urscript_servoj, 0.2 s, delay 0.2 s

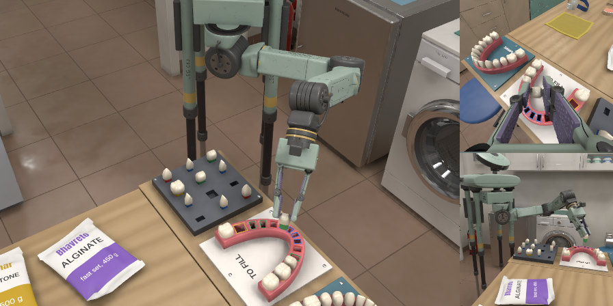R joints -73 94 68 98 95 66 -17, 851 173 110, 72 -14 -68, -19 -98 0, 23. Torso joints 603. Base. Camera 1604 106 933, -75 -5 -66, -8 100 1
servoj([-1.2685, 1.6435, 1.1799, 1.7123, 1.6618, 1.1560, -0.2947])
rq_move(206)
set_torso([0.603])
set_base([0.000, 0.000, 0.0000])

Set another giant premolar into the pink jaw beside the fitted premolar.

servoj([-1.1842, 1.5649, 1.1800, 1.4689, 1.5451, 1.1339, 0.0918])
rq_move(254)
set_base([0.000, 0.000, -0.0001])
